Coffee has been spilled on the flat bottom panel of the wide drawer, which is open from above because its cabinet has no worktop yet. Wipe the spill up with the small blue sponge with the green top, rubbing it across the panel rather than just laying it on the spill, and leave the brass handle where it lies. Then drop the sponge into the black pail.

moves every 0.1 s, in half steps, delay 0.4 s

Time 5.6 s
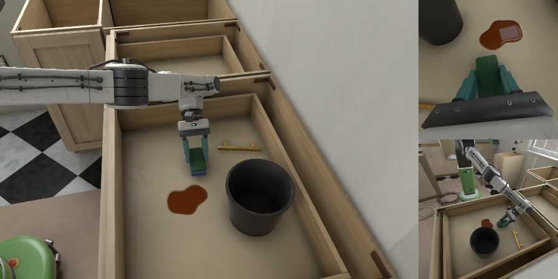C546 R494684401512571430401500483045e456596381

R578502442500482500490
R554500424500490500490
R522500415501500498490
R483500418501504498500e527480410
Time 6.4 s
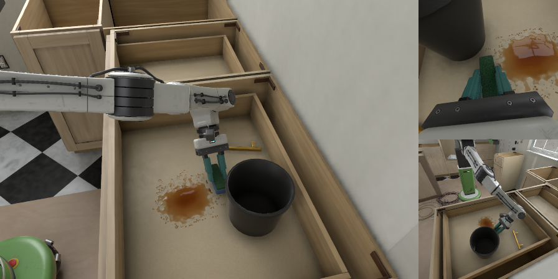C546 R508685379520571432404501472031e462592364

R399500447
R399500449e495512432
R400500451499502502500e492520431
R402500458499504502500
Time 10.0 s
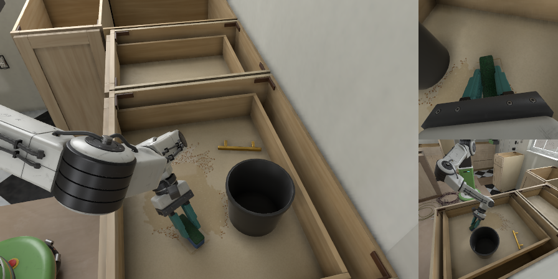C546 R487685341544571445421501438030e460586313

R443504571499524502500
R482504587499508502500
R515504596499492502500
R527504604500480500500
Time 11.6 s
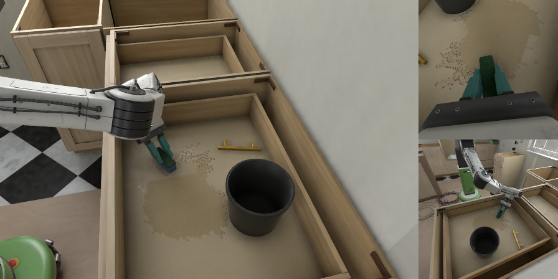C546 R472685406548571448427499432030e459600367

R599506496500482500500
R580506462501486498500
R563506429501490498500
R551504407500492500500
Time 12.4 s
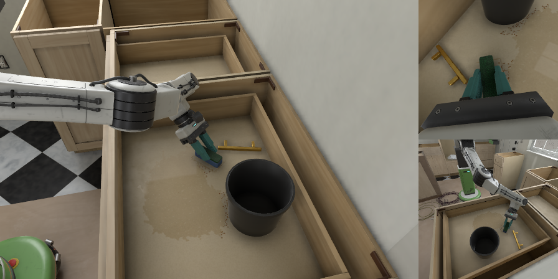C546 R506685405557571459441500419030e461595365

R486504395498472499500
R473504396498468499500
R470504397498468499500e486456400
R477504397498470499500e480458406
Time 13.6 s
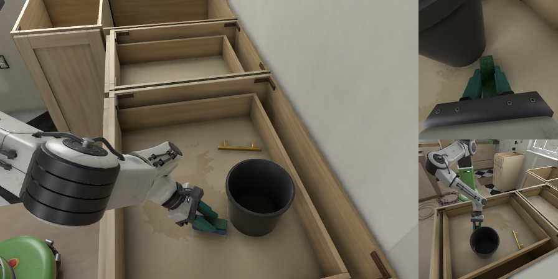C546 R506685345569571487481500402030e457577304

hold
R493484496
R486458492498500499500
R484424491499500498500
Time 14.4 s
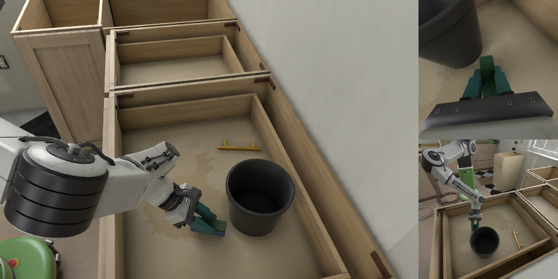C546 R504679343570571487482500402030e455574300

R524396509499500496500e475438486
R553424524499500496500
R581448537499500496500
R595476545499500496500e531502549
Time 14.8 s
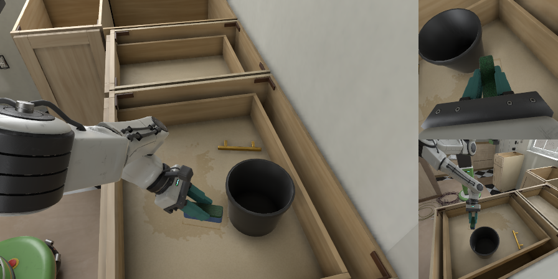C546 R502653342572568487482500402030e449552295

R597496546499500496500e538520555
R594516547e538538553
R586530540499500498500e536550553
R564538530e529546544
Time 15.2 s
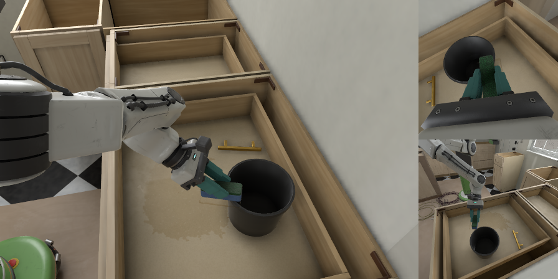C546 R517641349574566486482499402030e451546300

R540538518
R518524510
R505510504
hold
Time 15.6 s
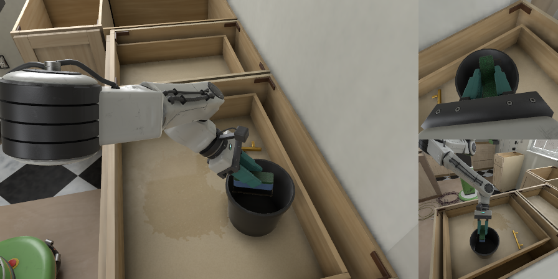C546 R533646357575565485482499402030e458553309

hold
R498500499500500500540
R498498499501500498540
R500496500501500498540
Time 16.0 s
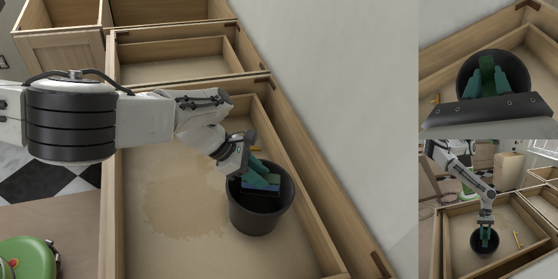C546 R537650359575564486482499402030e460558313

R500496500500500500540
R500496500500500500540
R500496500500500500540
R500496500500500500540
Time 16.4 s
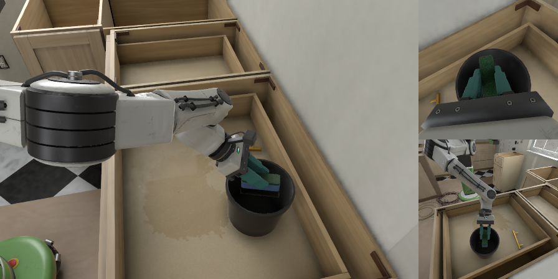C546 R537650359576564486482499402030e460558313

R498494499500500500539
R494478500
R489458503
R477434506
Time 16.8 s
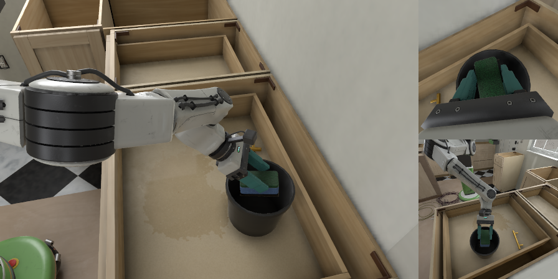C546 R537649358575564486482499402063e460558313

R465420506e480428492
R452416508e475438480
R445422510e472460467
R450438508e476480463
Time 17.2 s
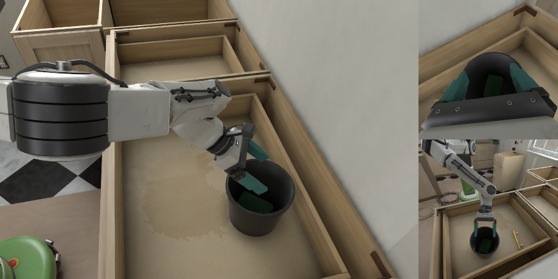C546 R535641359575564486482499402094e458552311

R460452507e483492472
R478476504e491500483
hold
R500500500
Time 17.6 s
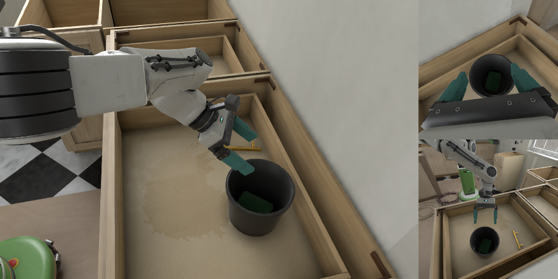C546 R525626361576564486482499402094e454543307

hold
hold
hold
hold
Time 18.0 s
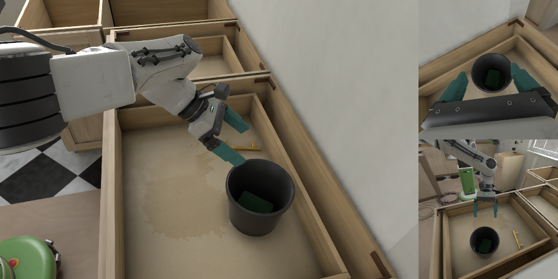C546 R521622362575564486482499402094e452542303

hold
hold
hold
hold
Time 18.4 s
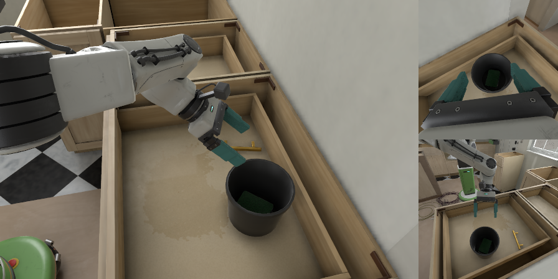C546 R521622362575564486482499402094e452541303

hold
hold
hold
hold
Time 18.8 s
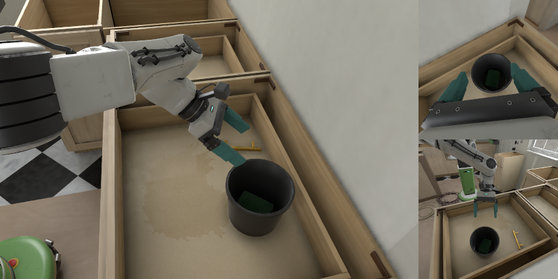C546 R521622362575564486482499402094e452541303

hold
hold
hold
hold
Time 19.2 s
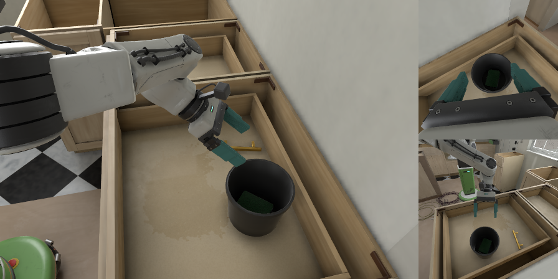C546 R521622362575564486482499402094e452541303

hold
hold
hold
hold
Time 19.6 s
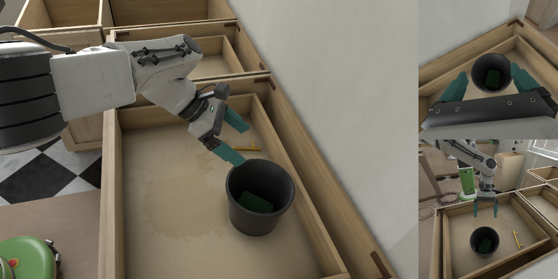C546 R521622362575564486482499402094e452541303

done
